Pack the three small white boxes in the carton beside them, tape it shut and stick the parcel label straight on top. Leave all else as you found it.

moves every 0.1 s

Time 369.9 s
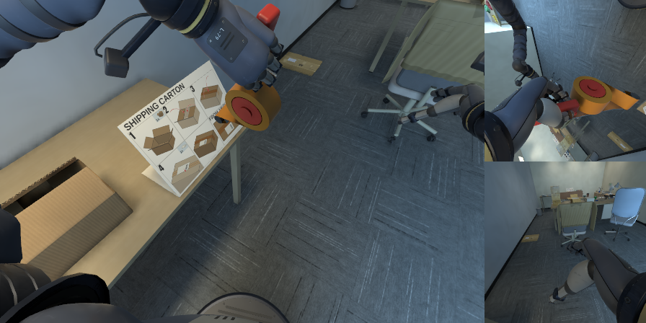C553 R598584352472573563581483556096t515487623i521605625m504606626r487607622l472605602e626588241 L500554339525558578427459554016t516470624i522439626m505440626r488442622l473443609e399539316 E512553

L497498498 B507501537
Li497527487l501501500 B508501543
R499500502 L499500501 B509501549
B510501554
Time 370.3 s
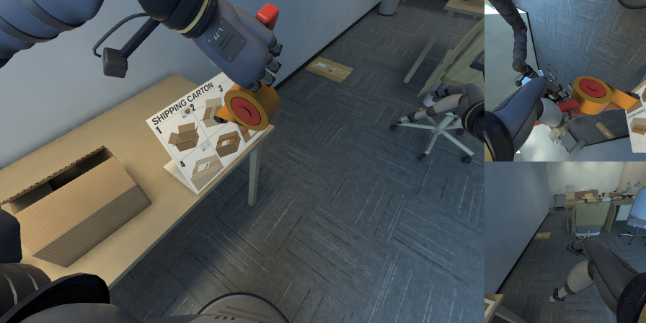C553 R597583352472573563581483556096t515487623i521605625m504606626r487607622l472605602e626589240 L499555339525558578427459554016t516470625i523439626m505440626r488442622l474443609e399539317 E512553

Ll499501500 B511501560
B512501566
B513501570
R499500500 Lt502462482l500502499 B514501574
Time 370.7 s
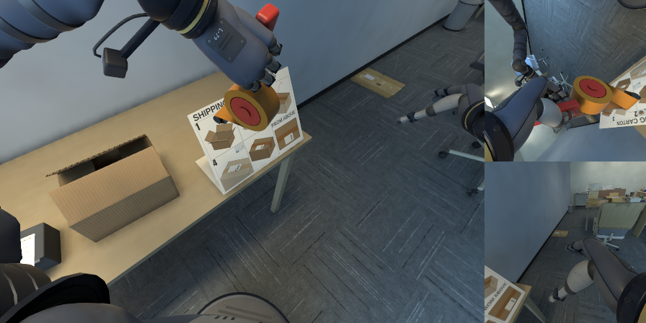C553 R597583352472573563581483556096t515487623i521605625m504606626r487607622l472605602e626589239 L499555339525558578427459554016t516470625i523439626m505440626r488442622l473443609e400539317 E512553

B514501577
R499500500 B515501581
B515501583
L498498499i497527487l501501500 B515502584
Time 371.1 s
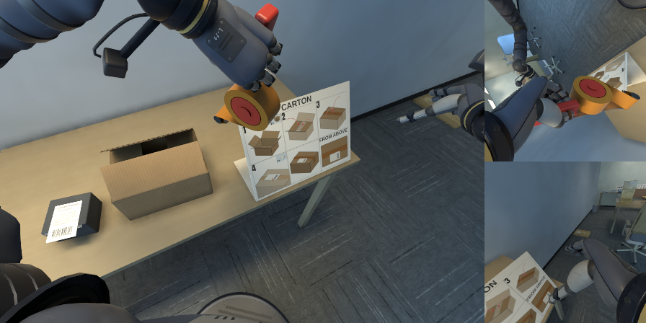C553 R597584352472573563581483556096t515487623i521605625m504606626r487607622l472605602e626589239 L499555339525558578427459554016t516470624i523439626m505440626r488442622l473444609e400539318 E512553

B515502584
B516502584
B516502583
L500499499 B515502582
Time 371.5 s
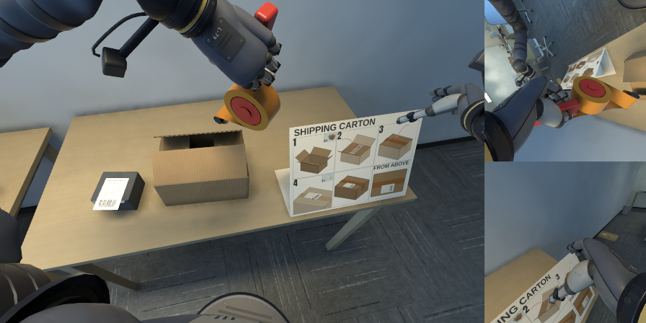C553 R597584352472573563581483556096t515487623i521605625m504606626r487607622l472605602e626589239 L499554339525558578427459554016t515470624i521439626m505440626r488442622l473444609e400539317 E512553

B514502580
B514502578
B514501574
B513501570
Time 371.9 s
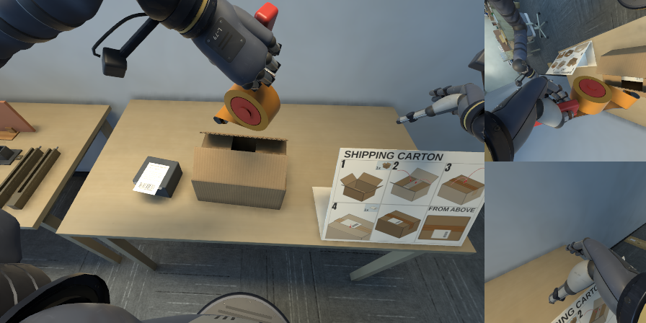C553 R597583352472573563581483556096t515487623i521605625m504606626r487607622l472605602e626589240 L499554339525558578427459554016t515470624i521439626m505440626r488442622l473444609e400539317 E512553

B512501567
B511501563
B510501557
L500499498 B509501551
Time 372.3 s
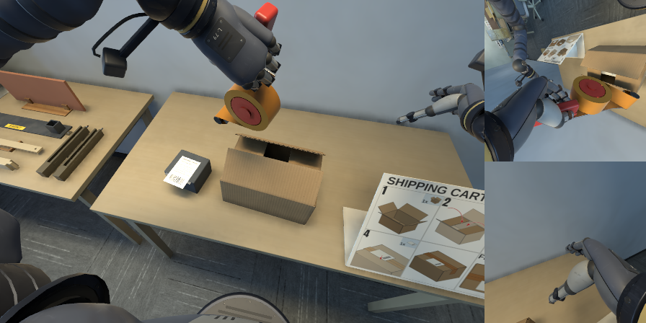C553 R597584352472573563581483556096t515487623i521605625m504606626r487607622l472605602e626589241 L499554339525558578427459554016t515470624i521439626m505440626r488442622l473444609e399539317 E512553

R501499498 B508501544
Ll502501500 B506501537
L501498499 B505501531
L501498498 B504501525
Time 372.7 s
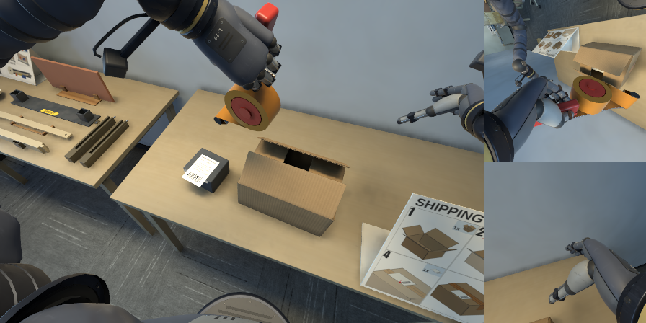C553 R597583352472573563581483556096t515487623i521605625m504606626r487607622l472605602e626589242 L500555339525558578427459554016t515470624i521439626m505440626r488442622l474444609e398539316 E512553

B503501517
R501500498 L501499499 B501501509
hold
hold
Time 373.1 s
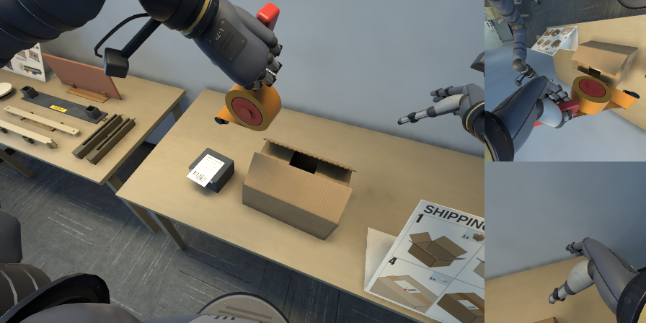C553 R598583352472573563581483556096t515487623i521605625m504606626r487607622l472605602e626588243 L500555339525558578427459554016t516470624i521439626m505440626r488442622l474444609e398539316 E512553

hold
hold
hold
hold
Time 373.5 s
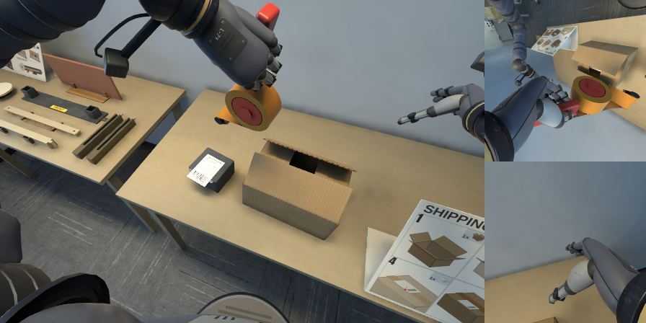C553 R598583352472573563581483556096t515487623i521605625m504606626r487607622l472605602e626588243 L500555339525558578427459554016t516470624i521439626m505440626r488442622l474444609e398539316 E512553

Ll500501499
hold
hold
Ll500499500
Le502507503 B500500500
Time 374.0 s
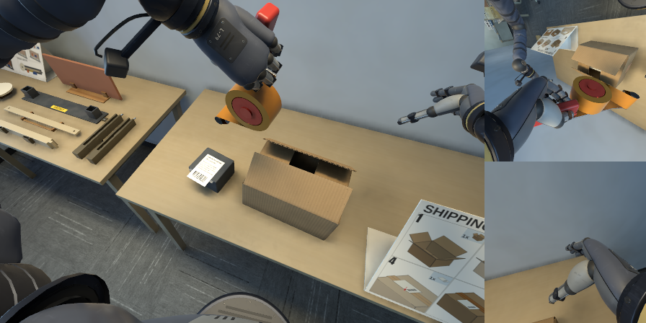C553 R598583352472573563581483556096t515487623i521605625m504606626r487607622l472605602e626588243 L500555339525558578427459554016t515470624i521439626m505440626r488442622l474444609e398539316 E512553

Le507516507
Le510521509
Le512525510
Le515525510
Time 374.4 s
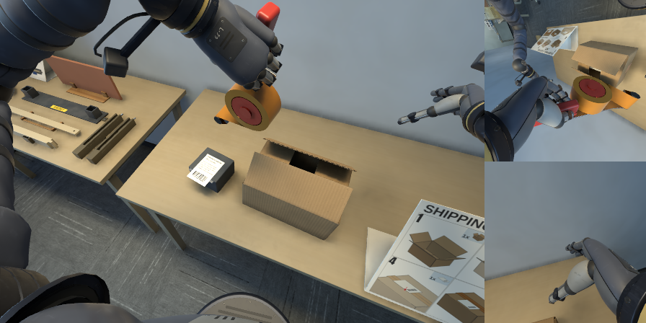C553 R598583352472573563581483556096t515487623i521605625m504606626r487607622l472605602e626588243 L500554339525558578427459554016t515470624i521439626m505440626r488442622l473443609e401548319 E512553

Le516526510
Le516524508
Le511516505
hold
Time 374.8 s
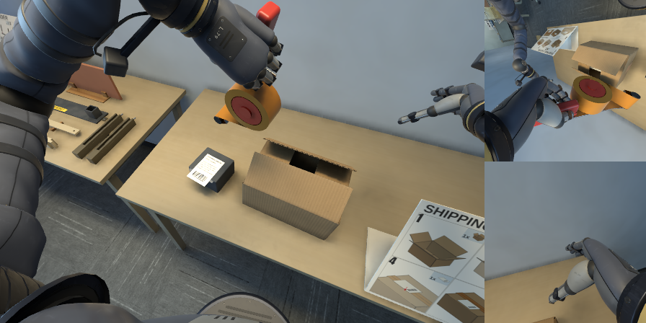C553 R598584352472573563581483556096t515487623i521605625m504606626r487607622l472605602e626589243 L500555339525558577427459554016t515470624i521439626m505440626r488442622l474443609e407558322 E512553

hold
hold
hold
R480492507501499501500
